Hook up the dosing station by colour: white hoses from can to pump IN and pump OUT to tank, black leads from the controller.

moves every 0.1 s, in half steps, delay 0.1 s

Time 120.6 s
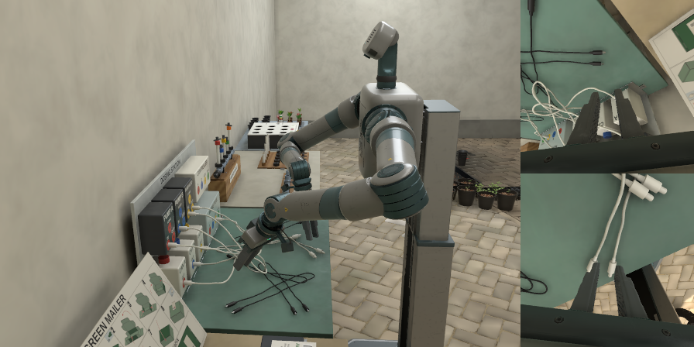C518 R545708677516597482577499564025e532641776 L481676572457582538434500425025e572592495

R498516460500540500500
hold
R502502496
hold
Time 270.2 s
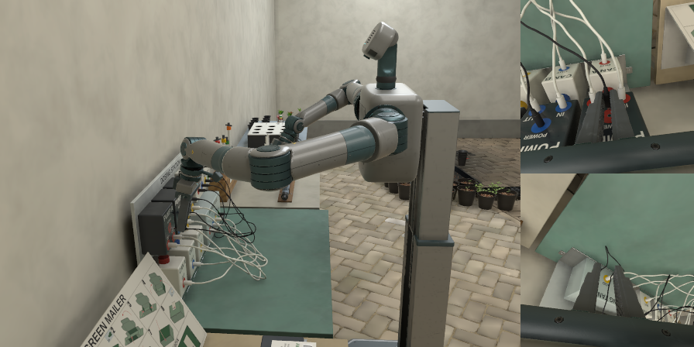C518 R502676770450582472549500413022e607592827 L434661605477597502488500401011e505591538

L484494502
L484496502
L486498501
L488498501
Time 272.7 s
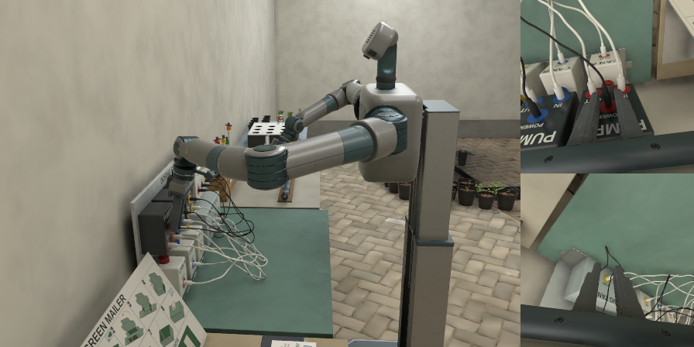C518 R502676770450582472549500413022e607592827 L429661606477597503488500401025e503592542

L512486495500502502500
L527464489500508504500
L548446477503516510500
L568440462504530518500e567476412
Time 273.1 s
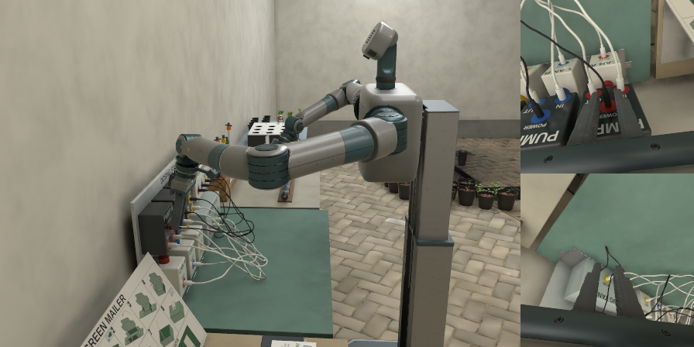C518 R502676770450582472549500413022e607592827 L431658605476597503486500401025e504591540

L579448451507540525500
L585460447509546527500
L587476444511546527500
L588494442513544525500
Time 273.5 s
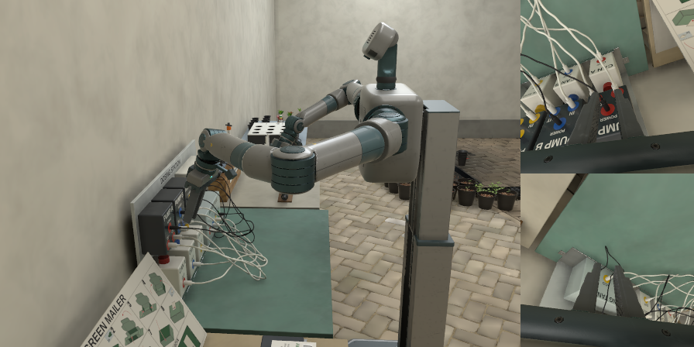C518 R502676770450582472549500413022e607593827 L443649597464592513464500407025e518588523

L592516440512540521500
L594536438512534517500
L596554437510528515500
L594570440509524511500
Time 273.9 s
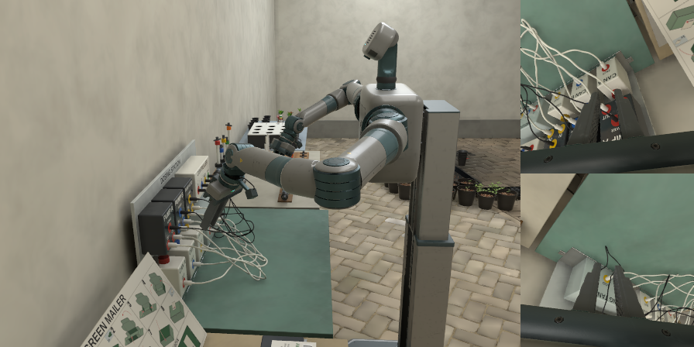C518 R502676769450582472549500413022e607593827 L458653587458586528444500417025e541591506

L590582442507518509500
L586590442507514505500
L579588447504510504500
L570578454502508504500
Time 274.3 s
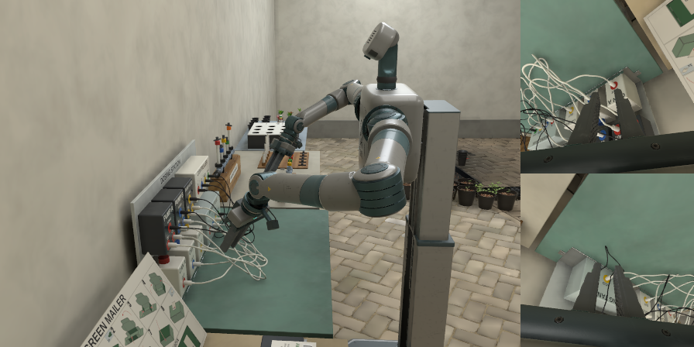C518 R502676769450582472549500413022e607593827 L473667577457582536436500423025e562593498

L553558466
L532534480
hold
hold
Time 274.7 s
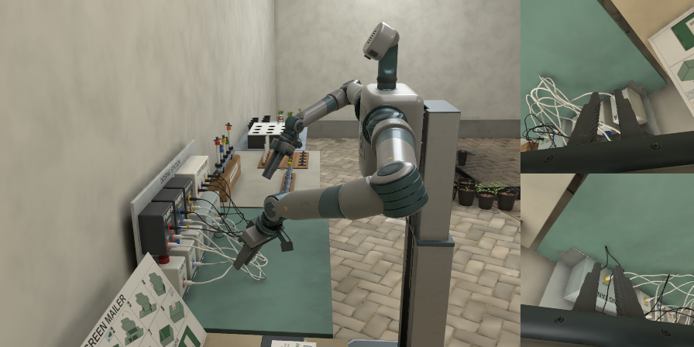C518 R502676769450582472549500413022e606593827 L481676572456581538434500425025e572592495

hold
hold
hold
hold
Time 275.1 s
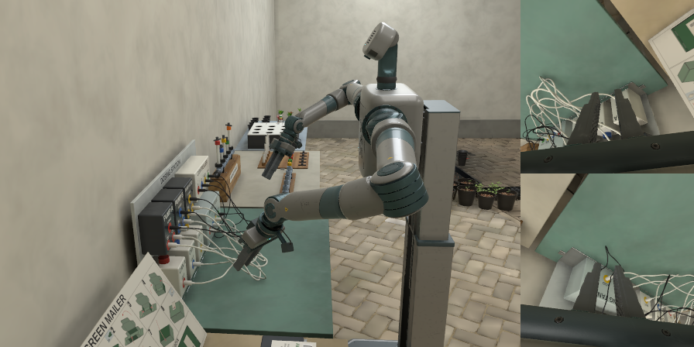C518 R502676769450582472549500413022e606593827 L481676572457582538434500425025e572592495

hold
hold
L502498502
hold
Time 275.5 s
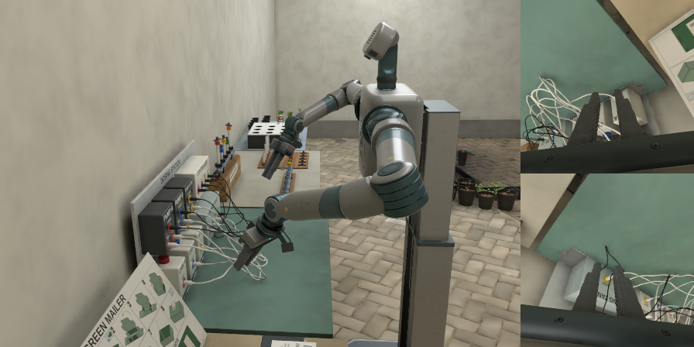C518 R502676769450582472549500413022e606593827 L481676572457582538434500425025e572592495

hold
hold
L502498500
done
